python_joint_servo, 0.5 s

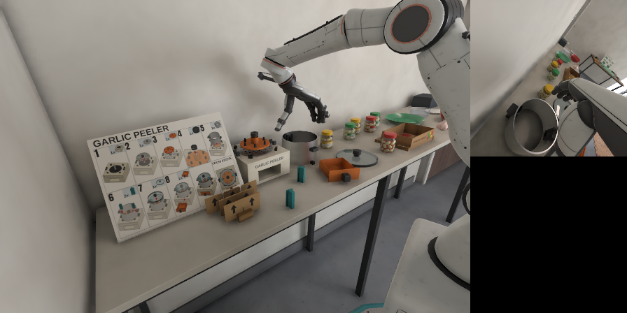R joints 12 29 75 -67 99 73, 637 -258 154, 0 2 -100, -32 -95 -2, 136, tips 21 -38 162, 30 164 167, 6 166 167, -18 166 162, -40 162 135. Torso joints 401. Base. Camera 172 574 463, 65 -63 -42, -72 -69 -8
arm.servo_j([0.212, 0.505, 1.316, -1.163, 1.732, 1.271])
arm.gripper.move(0.136)
arm.move_thumb(0.021, -0.038, 0.162)
arm.move_index(0.030, 0.164, 0.167)
arm.move_middle(0.006, 0.166, 0.167)
arm.move_ring(-0.018, 0.166, 0.162)
arm.move_little(-0.040, 0.162, 0.135)
torso.move(0.401)
base.move(0.000, 0.000, 0.000)

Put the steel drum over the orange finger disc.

arm.servo_j([0.229, 0.515, 1.344, -1.153, 1.673, 1.314])
arm.move_thumb(0.021, -0.030, 0.165)
arm.move_index(0.030, 0.162, 0.168)
arm.move_middle(0.006, 0.163, 0.169)
arm.move_ring(-0.018, 0.165, 0.163)
